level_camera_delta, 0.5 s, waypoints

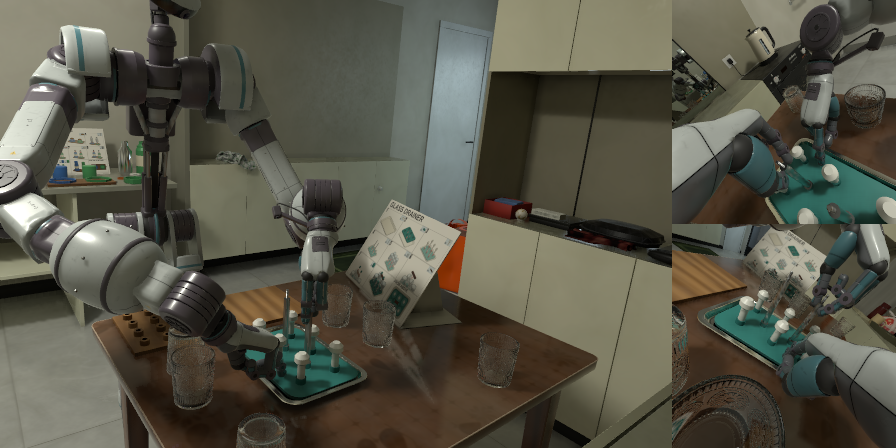R -126 549 833, 4 100 4, 79 -6 61, 0, tips 44 96 117, 40 136 150, 7 50 80. L -24 428 936, -1 100 1, -14 -1 99, 1, tips 13 -43 153, 32 -73 154, 9 -56 87. Base. Camera 572, 2 24 97, 100 -7 0

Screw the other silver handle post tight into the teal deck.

R499511499496500504500t501500500i497493502m500500500 L501501499500500500499t510490497i493511497m500500500 B500500500
